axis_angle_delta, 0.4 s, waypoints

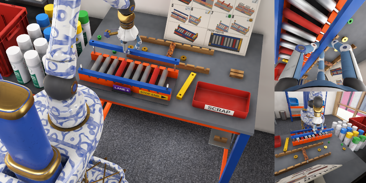R 476 -75 114, 7 1 -100, 100 7 7, 25, tips 0 -10 147, 19 17 148, -20 17 148. Base. Camera -529 -518 1077, 61 25 -75, 36 -93 -1

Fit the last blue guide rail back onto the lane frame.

position: 0.0 0.0 -0.7; rotation: -0.90 -0.37 0.24 0.1; gripper: 2.2; thumb: 0.0 3.7 -3.2; index: -1.5 -3.1 -1.4; middle: 1.3 -3.0 -1.3
base: 0.0 0.0 0.0
